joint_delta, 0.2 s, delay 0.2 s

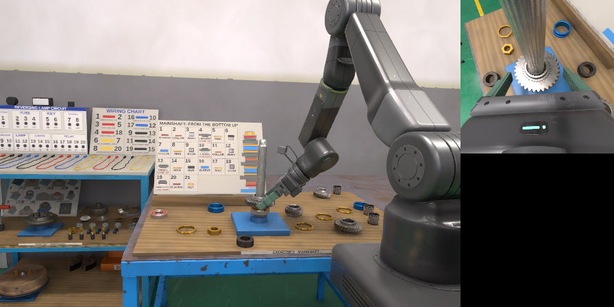R joints -8 50 95 81 39 51, 527 194 99, 27 66 -70, 93 -37 0, 107. Torso joints 484. Base. Camera -460 409 403, 98 -10 -16, -10 -99 3

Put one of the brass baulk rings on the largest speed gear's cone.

R614492536449554441465 B500500500
